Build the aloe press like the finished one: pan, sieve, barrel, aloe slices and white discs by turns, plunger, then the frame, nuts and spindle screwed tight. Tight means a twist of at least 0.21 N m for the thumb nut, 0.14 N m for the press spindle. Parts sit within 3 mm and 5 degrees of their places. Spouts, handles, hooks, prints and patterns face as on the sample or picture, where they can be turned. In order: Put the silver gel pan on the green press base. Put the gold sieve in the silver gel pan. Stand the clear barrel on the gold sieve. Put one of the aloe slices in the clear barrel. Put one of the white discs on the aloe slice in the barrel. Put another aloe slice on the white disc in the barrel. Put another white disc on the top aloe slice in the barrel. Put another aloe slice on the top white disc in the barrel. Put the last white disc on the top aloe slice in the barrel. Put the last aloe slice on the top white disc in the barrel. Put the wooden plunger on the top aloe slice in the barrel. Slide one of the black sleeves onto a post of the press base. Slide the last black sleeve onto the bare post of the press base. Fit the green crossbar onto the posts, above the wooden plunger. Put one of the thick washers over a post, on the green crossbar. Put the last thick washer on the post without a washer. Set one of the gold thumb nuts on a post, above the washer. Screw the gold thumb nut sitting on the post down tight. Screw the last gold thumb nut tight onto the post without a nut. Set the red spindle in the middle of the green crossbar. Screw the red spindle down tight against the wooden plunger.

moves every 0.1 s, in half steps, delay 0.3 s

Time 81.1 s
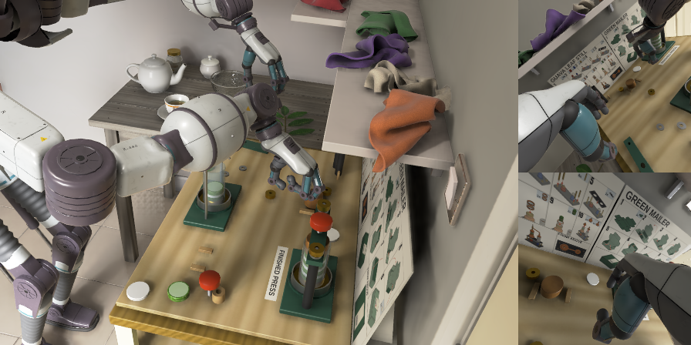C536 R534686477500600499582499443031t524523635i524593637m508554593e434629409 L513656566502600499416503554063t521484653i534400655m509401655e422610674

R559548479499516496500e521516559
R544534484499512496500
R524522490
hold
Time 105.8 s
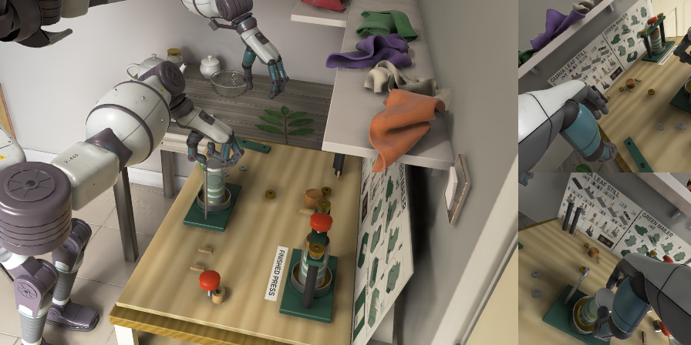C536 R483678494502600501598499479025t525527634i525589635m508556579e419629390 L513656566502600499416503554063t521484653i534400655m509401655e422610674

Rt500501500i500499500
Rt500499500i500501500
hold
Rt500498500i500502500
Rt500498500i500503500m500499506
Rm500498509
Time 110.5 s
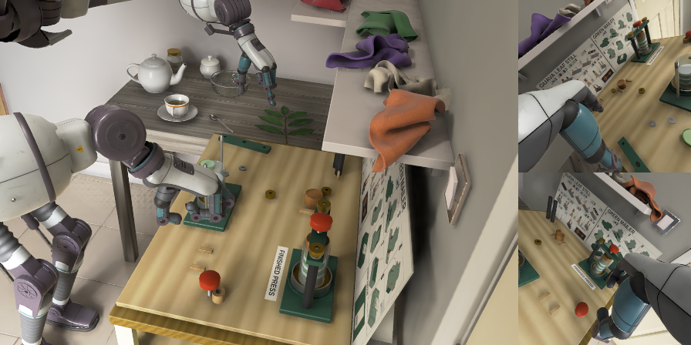C536 R479657415502600501599498512029t524524634i525592635m508554593e354610351 L510660564502600499421503562068t522504653i522385657m509446593e421611674

L458550468498536500500t501490490i500510495
L458550468500536500500t502489484i501510490
L458550468500534502500t502492485i502509485e516510488
L458550468498534502500i501504492e517512486
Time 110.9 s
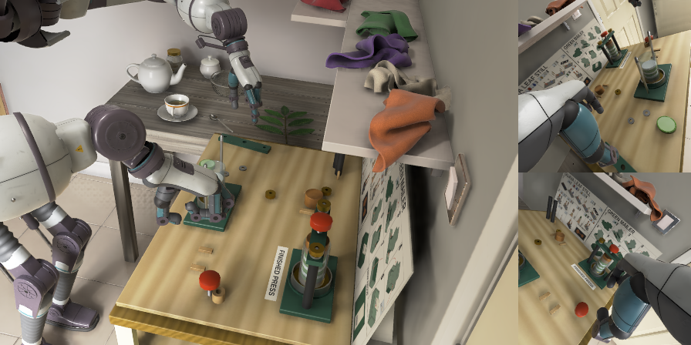C536 R479657415502600501599498512029t524524634i525592635m508554593e354610351 L500673557502600498443502582050t522489652i521392655m509446593e421614674

L460550470498536502500t500499497i501502495
L458554470500536502500i501502496
L458550470500536500500
L458552470500536500500
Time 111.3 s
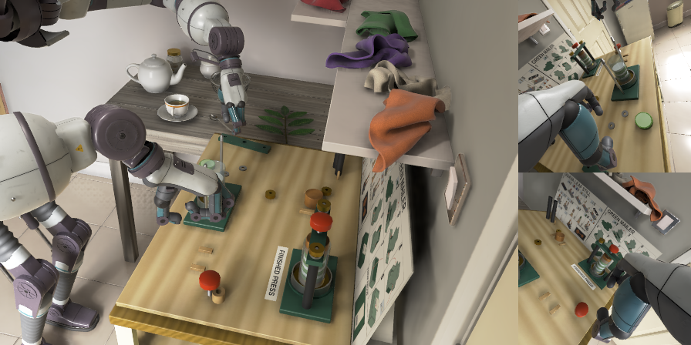C536 R479656415503600501599497512029t524524634i525592635m508554593e354609351 L491683550501600498467502594032t524477635i523405641m509446593e424617672

L463548471500532502500
L470542476500528502500
L477532481498522500500
L483524487500516500500
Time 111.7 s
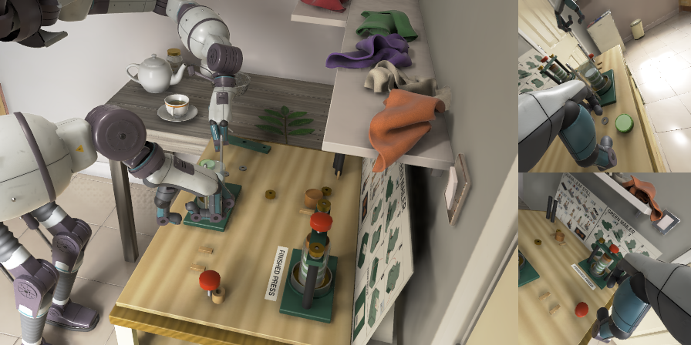C536 R479657415502600501599498512029t524524634i525592635m508554593e355609351 L482695543501600498494502600030t524477635i524407637m509446593e428623668

L490514492500510502500
hold
L500500500500500500500
hold
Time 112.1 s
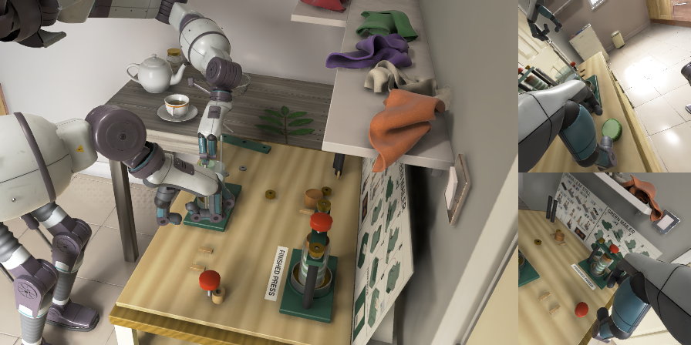C536 R479657415502600501599498512029t524524634i525592635m508554593e355609351 L476703539500600498511502599030t524477635i524407637m509446593e432628664

hold
L500512500
L498522500500500498500
L498528500
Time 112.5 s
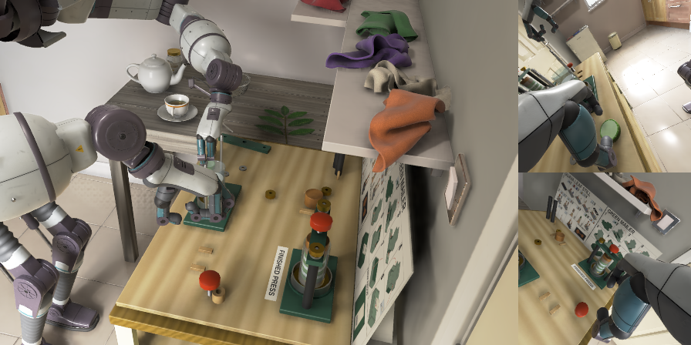C536 R479657415502600501599498512029t524524634i525592635m508554593e354609351 L476703539499600498513502599030t524477635i524407637m509446593e432629663

L498526500
L500522500
L500514500
L500508500
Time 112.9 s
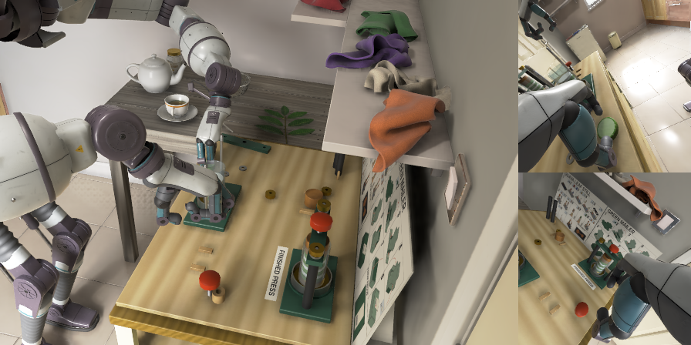C536 R479657415502600501599498512029t524524634i525592635m508554593e354609351 L476707539500600498513502599030t524477635i524407637m509446593e432630663

hold
hold
hold
Lt500497498i500503498
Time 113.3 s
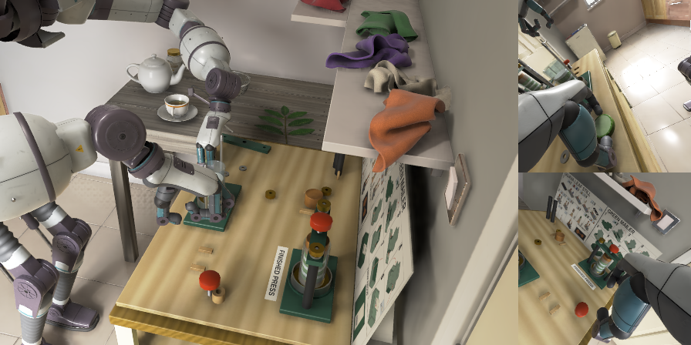C536 R479657415502600501599498512029t524524634i525592635m508554593e354609351 L476711539500600498513502599030t524477635i524407637m509446593e432632663

Lt501496498i501505498
Li501504499
Lt500500499i500501500
Lt500499499i500501499m500500497
Lm500501496
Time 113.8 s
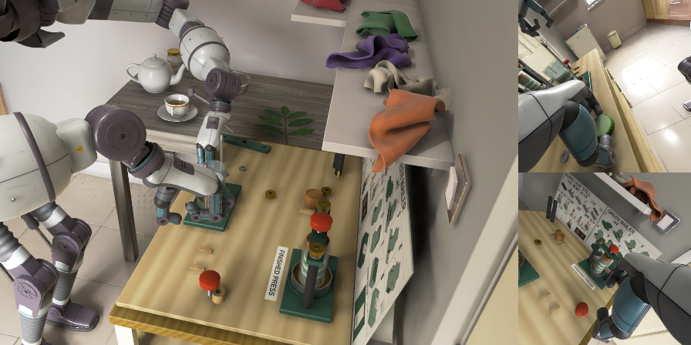C536 R479657415502600501599498512029t524524634i525592635m508554593e354609351 L476711539500600498513502599027t524475633i525409635m509446593e432632663

L502492500t500497500i500503499m500500496
L506480499m500500496e504486501
L505470495500496500500m500500496
L500464490500492500500m500500496
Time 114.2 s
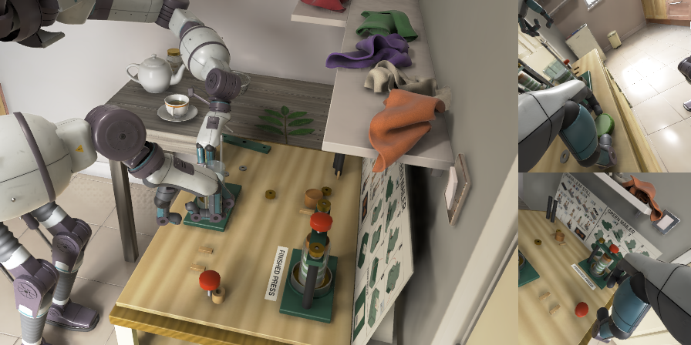C536 R479657415502600501599498512029t524524634i525592635m508554593e354609351 L476711539500600498513502599026t524474633i525410635m509446590e432632663

L490456484500484500500i500503500
L484444473500474500500t500497500m500499498
L479438462500470500500
L478436456500468500500
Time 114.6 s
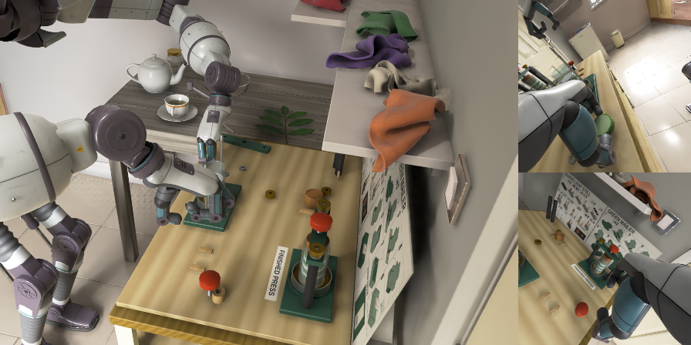C536 R479657415502600501599498512029t524524634i525592635m508554593e354609351 L476704537500600498509502600025t524474633i525410635m509446584e432629663

L481436451500466500500
L484438448500464500500
L489444443500466500500e537500471
L497446439500466498500
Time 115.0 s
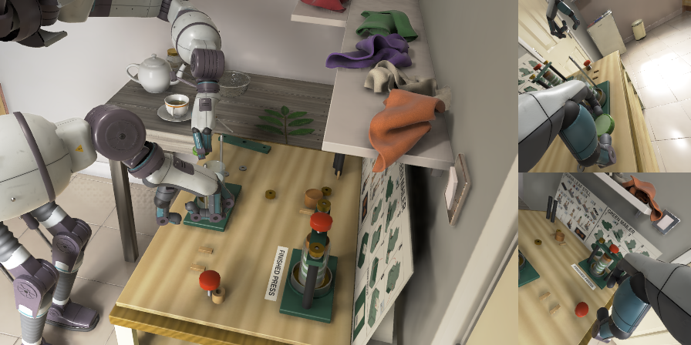C536 R479657415502600501599498512029t524524634i525592635m508554593e354609351 L472692530501600498489502599025t524473634i525411635m509445583e433626663

L506450435500466500500
L515458431500466500500
L525470429500466500500
L536482430500466498500
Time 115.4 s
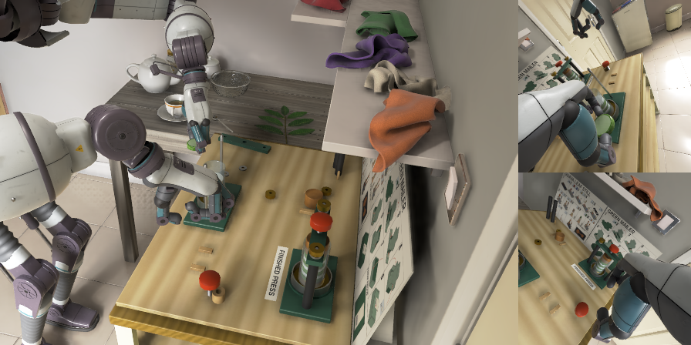C536 R479657415502600501599498512029t524524634i525592635m508554593e354609351 L470678516501600499460502592025t524473634i525411635m509445583e441627656

L541494437500468498500e550518423
L542504450500472498500e538516434
L537508463500478498500e527514449
L527508475500484500500
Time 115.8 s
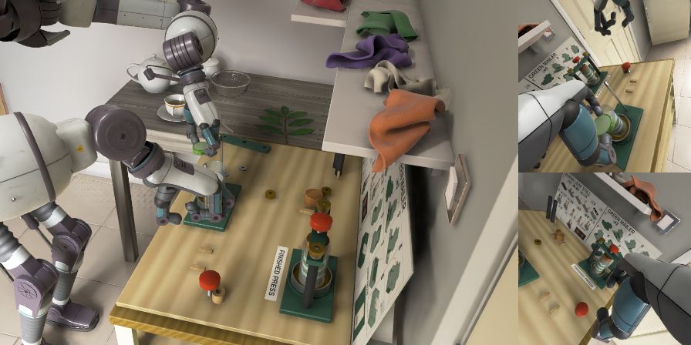C536 R479657415502600501599498512029t524524634i525592635m508554593e355609351 L475672503501600499441502580024t524473634i525411635m509445583e454631640

L516508488500490500500
L507504496
hold
hold
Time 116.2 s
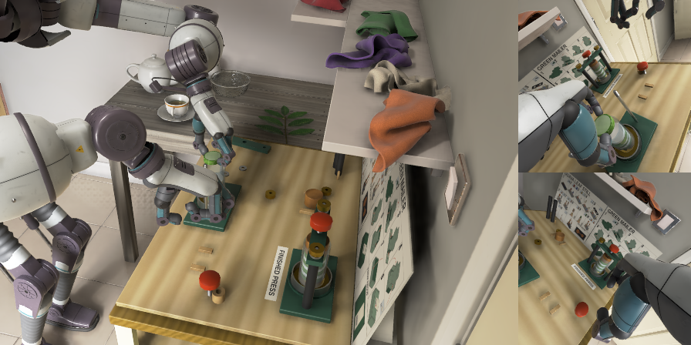C536 R479657415502600501599498512029t524524634i525592635m508554593e355610351 L483673494501600499428502569024t524473634i525411635m509445583e460634628

L498508502
L498518502
L498520500
L500516500
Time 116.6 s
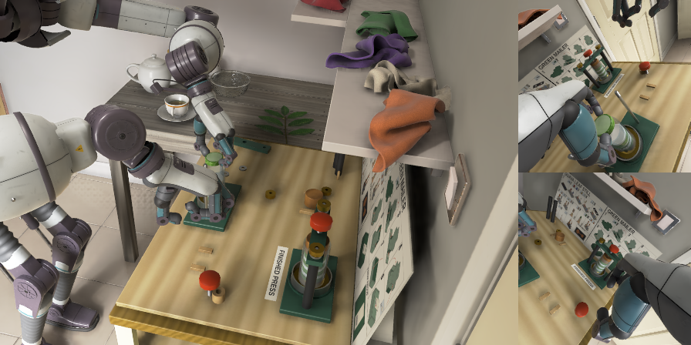C536 R479657415502600501599497512029t524524634i525592635m508554593e354610351 L484674494502600499426502568024t524473634i525411635m509445583e461635627

L500508500
hold
L500500500
hold
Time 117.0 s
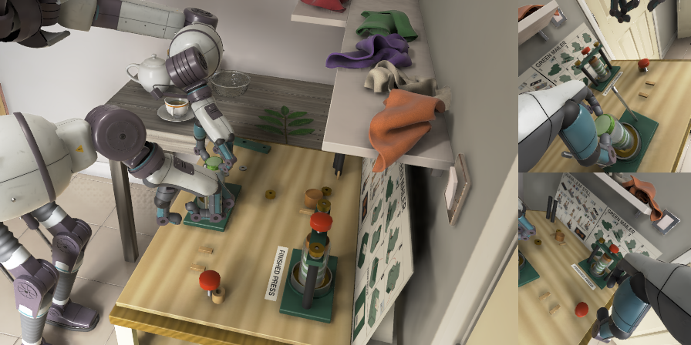C536 R479657415502600501599498512029t524524634i525592635m508554593e354610351 L484678494501600499426502568024t524473634i525411635m509445583e460637628

hold
Lt500499500i500501500
Lt500501500i500499500
hold
Lt500501500i500499500
Lt500502500i500499500
Lt500502500i500498500
hold
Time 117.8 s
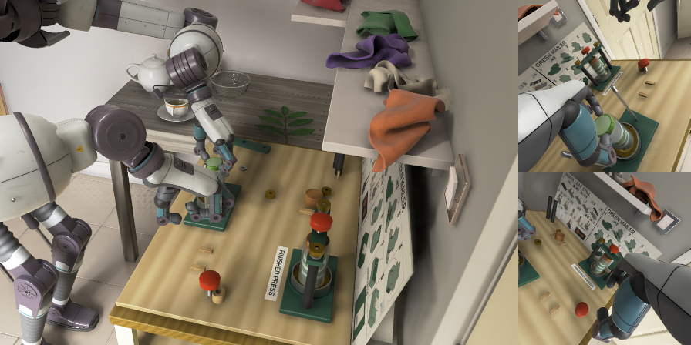C536 R479657415502600501599498512029t524524634i525592635m508554593e354610351 L484678494502600499426502568026t524473634i525410635m509445583e460637628

L500498500m500501504
L500492500m500501506
L500484500m500500507
L500474500m500500505
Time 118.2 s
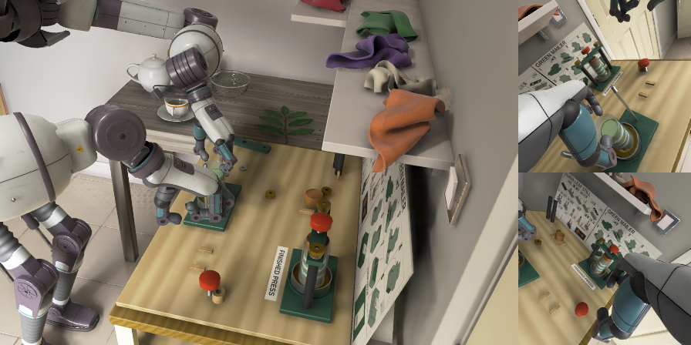C536 R479657415502600501599498512029t524524634i525592635m508554593e354610351 L484678494502600499426502568029t524475634i525409635m509445583e460637628

L500466500m500500503
L500468500m500500502
L500474500
L500486500e504486499
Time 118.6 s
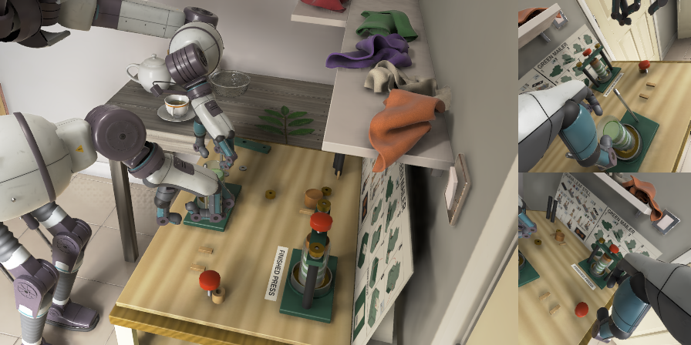C536 R479657415502600501599498512029t524524634i525592635m508554593e354610351 L484674494502600499426502568028t524476634i525408635m509446591e460635628

L500496500
L500500500
hold
hold
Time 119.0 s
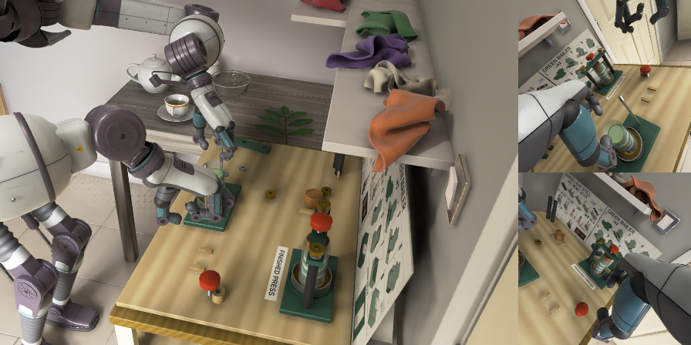C536 R479657415502600501599498512029t524524634i525592635m508554593e354609351 L484669494502600499426502568028t524476634i525408635m509446593e461632627

Lt501502504i500495506m499500505
Lt501512514i501484516m498495525
Lt500524519i502471518m498469551
Lt500531513i505470509m501442551
Lt499524504i507486502m502433531
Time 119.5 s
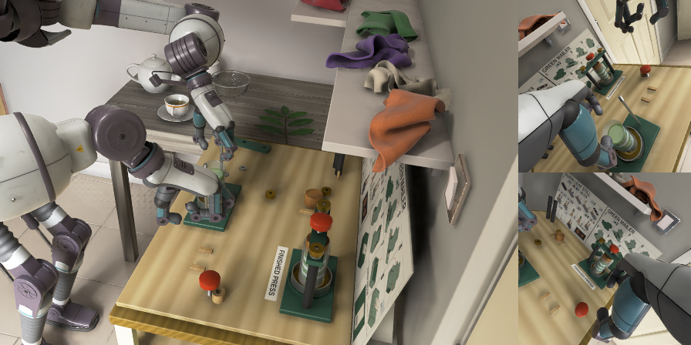C536 R479657415502600501599498512029t524524634i525592635m508554593e354609351 L484669494502600499426502568032t524477637i525404640m508446597e461632628

Lt497512499i507494499m502461510
Lt497505499m501479501
Lt498502499m500492499
Li500499500
